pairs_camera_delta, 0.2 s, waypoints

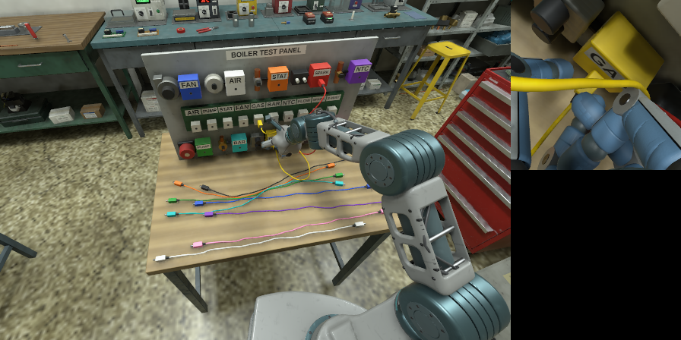R 91 -93 902, -19 9 98, 97 -10 20, 8, tips 0 -41 157, -23 0 98, 0 -14 135, -1 0 151. Base. Head 9 50. Camera 698, 0 -65 -76

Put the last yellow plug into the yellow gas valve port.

position x=+0 y=+0 z=+0 rotation rx=+0.0 ry=-0.4 rz=-0.3 grip=+3 thumb thumb_x=+0 thumb_y=+2 thumb_z=+1 index index_x=+0 index_y=+0 index_z=+0 middle middle_x=+0 middle_y=+4 middle_z=+5 ring ring_x=+3 ring_y=+0 ring_z=-2 | base forward=+0 left=+0 turn_left=+0.0 | head pan=-0.8 tilt=-0.3
